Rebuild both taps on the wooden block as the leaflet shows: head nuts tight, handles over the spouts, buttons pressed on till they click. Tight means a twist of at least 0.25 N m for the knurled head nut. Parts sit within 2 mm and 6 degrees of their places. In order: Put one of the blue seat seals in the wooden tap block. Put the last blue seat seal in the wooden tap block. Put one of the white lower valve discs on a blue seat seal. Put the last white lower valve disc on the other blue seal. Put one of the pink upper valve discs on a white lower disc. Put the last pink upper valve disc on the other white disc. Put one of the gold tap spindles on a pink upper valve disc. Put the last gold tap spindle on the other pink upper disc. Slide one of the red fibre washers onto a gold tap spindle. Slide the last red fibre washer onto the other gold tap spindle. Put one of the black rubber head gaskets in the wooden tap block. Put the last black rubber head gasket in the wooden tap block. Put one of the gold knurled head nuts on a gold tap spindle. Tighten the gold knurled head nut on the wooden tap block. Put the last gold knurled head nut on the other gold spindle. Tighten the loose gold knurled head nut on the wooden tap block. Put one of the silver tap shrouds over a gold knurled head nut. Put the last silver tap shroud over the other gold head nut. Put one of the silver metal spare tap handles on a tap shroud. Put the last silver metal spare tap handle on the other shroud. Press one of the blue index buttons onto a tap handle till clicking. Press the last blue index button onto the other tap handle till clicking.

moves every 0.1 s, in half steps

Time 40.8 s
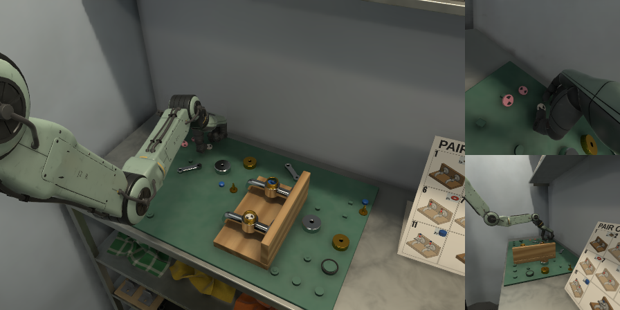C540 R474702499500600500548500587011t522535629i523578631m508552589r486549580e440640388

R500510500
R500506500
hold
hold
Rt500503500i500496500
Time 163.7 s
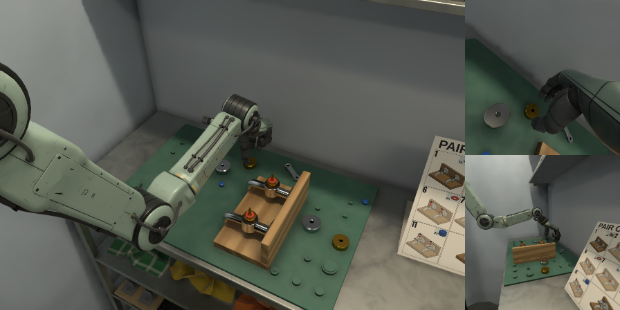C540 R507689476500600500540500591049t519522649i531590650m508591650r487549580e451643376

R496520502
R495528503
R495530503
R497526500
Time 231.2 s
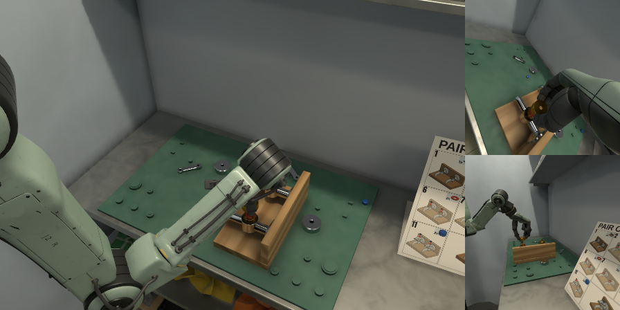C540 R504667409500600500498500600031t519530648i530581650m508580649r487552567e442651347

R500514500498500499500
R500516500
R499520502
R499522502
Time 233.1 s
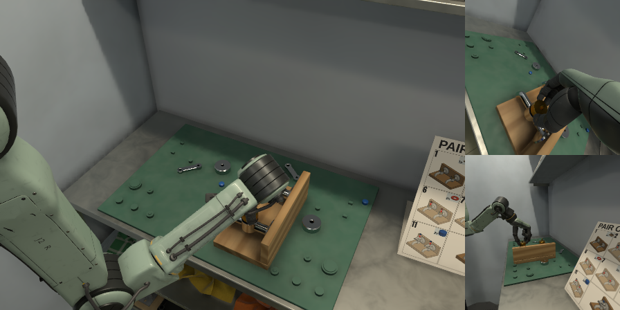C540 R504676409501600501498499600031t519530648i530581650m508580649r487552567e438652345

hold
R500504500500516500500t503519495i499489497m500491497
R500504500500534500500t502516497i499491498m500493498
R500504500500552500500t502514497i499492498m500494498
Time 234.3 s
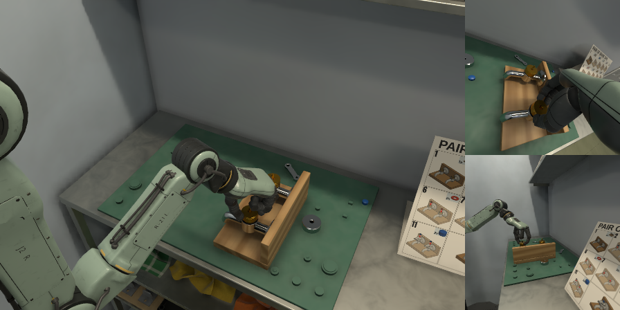C540 R504676408500600500592499539032t519530648i531581650m509581650r487552567e422653336

R500504500500566500500
R500504500498568499500
R499504502498572499500
R500504503499578502500
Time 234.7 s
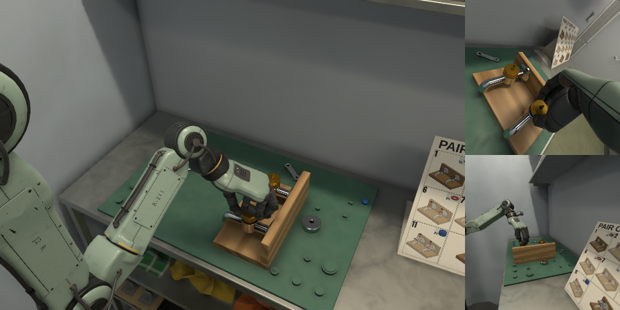C540 R504676408501600500599499486032t520530648i531581650m509581649r487552567e427653342

R502502501499572502500t501508499i499496499m500497499
R500502500497554500500t500501500i500499500m500499500
R500502500497534500500t501500500i500501500m500501500
R500502500500516500500t501500500i500501500
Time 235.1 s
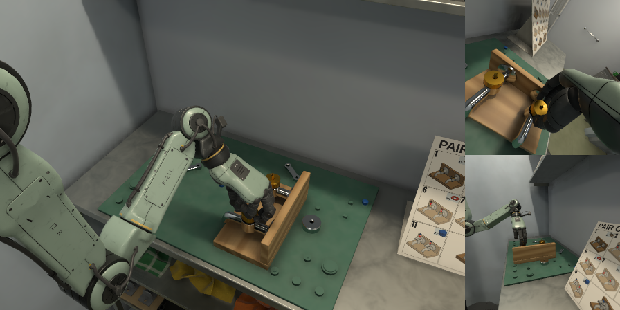C540 R504676409501600500588499452035t519528648i531582650m509582650r487552567e433652351

R500502500t501499500i500501500m500501500
Ri500501500m500501500
Rt501498500i500502500m500502500
R500500500499494502500
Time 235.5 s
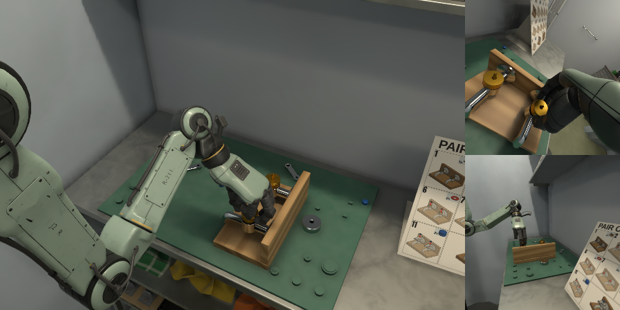C540 R504676409500600500588500452038t520526648i531584650m509584650r487552567e433652352

R500500500500480500500t500499500
R500500500500460500500t500501500i500501500m500502500r500498505
R498500499500438500500t500501500r500499506
R498498499500424500500r500499506
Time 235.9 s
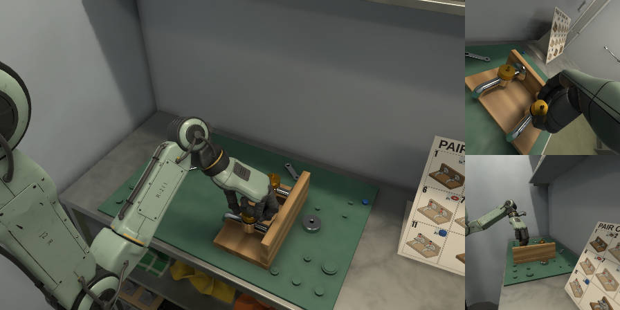C540 R504676409500600499599500487040t520527648i531585650m509586650r487551573e429653345

R500498500501424498500r500499506
R500500500501430498500t499499500r500498505
R500500500503434500500r500498504
R500500500503436500500
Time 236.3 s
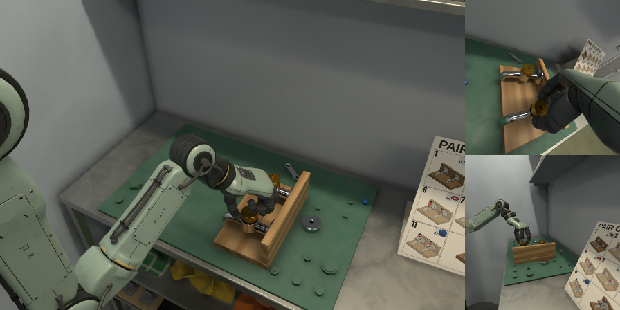C540 R504676409500600499592500540040t519526648i531585650m509586650r487548579e423653337

R500500500501436498500
R500498500501438498500r500500501
R500498500502438501500
R500500500502438501500
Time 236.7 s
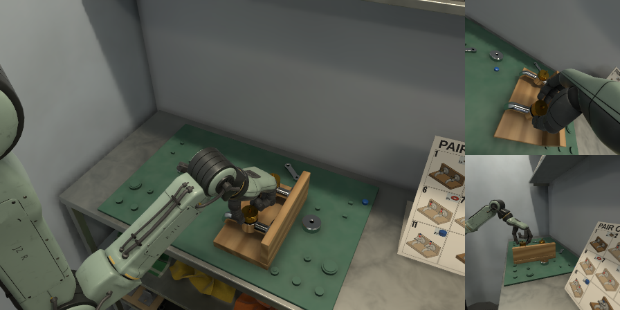C540 R504676409501600500562500578041t519526648i531585650m509586650r487548580e423653337

R503500500502436501500
R501502498500432500500
R500500500500426500500
R500500500500420503500
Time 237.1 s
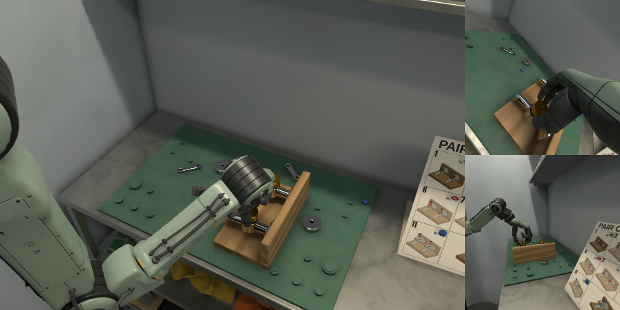C540 R504676409501600501512499599041t519526648i531585650m509586650r487548580e431653342

R503500500499414502500m499499500
R503498500499426502500t500504500i499496500m499496500
R500498500500450503500t500505500m500495500
R499498502499474502500i500496500m500496500
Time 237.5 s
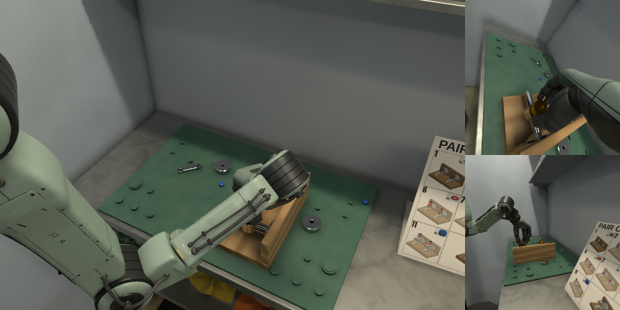C540 R504676409501600501465499594035t519528649i530582650m508582650r487548580e446650348

R499498502499490502500t500504499i500500499m500499499r500500499
R497500500499508502500t501512497i499496499m500496498r500500497
R500500500499526502500t502520495i499493498m500493497r500500496
R499500502500552500500t502521495i499492498m500492497r500500496
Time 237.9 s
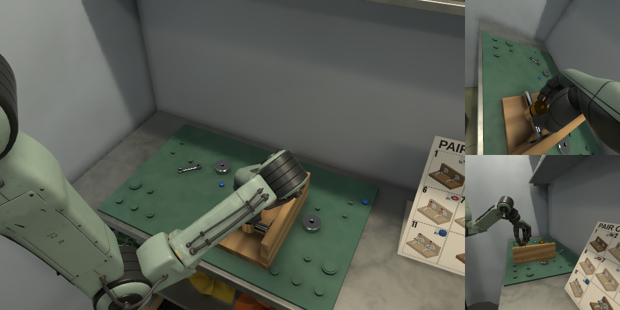C540 R504676409500600500471500596033t519529648i530581649m508582649r487548577e445651348

R497500500500576500500t502519495r500500497
R497498500500584500500t502520495i499491498m500491497r500500497
R499498502500582497500r500500497
R499498502500576497500t504519496r500501497
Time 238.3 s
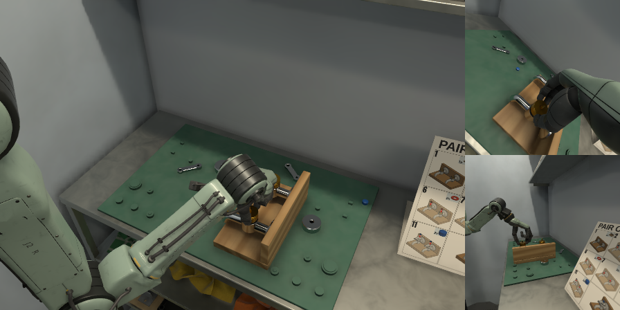C540 R504676409500600500530500595032t518530648i531581649m508581649r487548573e430653342

R499498502501572498500i499493499m499492498r500501497
R499500502501568498500
R499500502501564498500t504517496m500493498r500501497
R499500502500564497500t503514497i499494499m500494499
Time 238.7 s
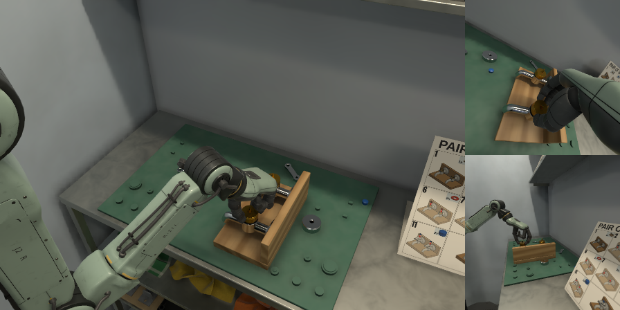C540 R504676408500600500577500563032t519530648i531581650m508581649r487550569e422653337

R499500502498564499500t503513497r500501498
R499500502500562500500t503511498i499495499m500495499r500502499
R499500502500564500500t503510498m500495498
R500500503498568499500i499495499
